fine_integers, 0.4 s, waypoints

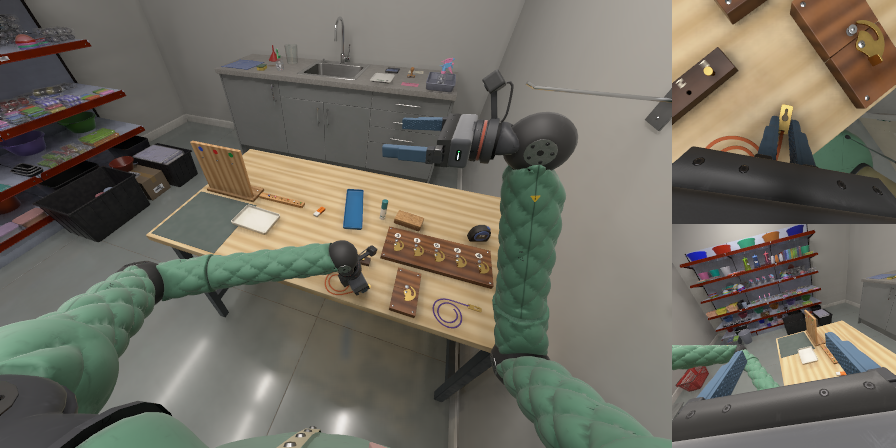R 601 -34 539, 30 94 -15, 95 -30 1, 110. L 598 -2 15, 18 -31 -93, -87 -49 0, 15. Camera 141 13 754, 70 11 -71, 16 -99 0
60052,-3418,53852,-15625,-11473,-13438,11000,59840,-191,1481,25185,-14746,4705,1490

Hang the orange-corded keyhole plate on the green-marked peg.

60155,-3364,53823,-15621,-11476,-13441,11000,60041,-147,2077,25217,-14763,4734,0
